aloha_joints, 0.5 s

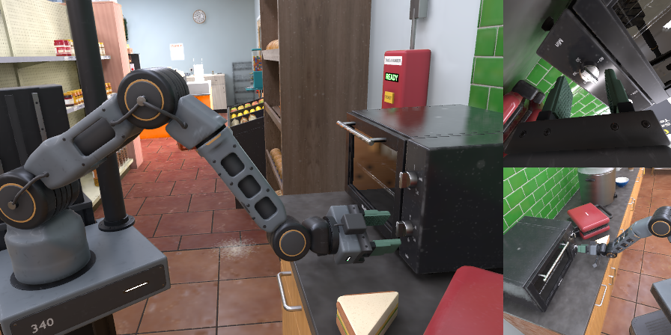R joints -45 50 96 160 54 -134, 491 504 993, 49 87 -6, -70 43 57, 48. Torso joints 525. Camera 852 -65 1326, -77 56 -29, 60 80 -5
[-0.785, 0.871, 1.678, 2.796, 0.942, -2.342, 0.51, 0.525]

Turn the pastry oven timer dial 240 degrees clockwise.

[-0.804, 0.920, 1.557, 2.801, 0.870, -2.324, 0.47, 0.525]
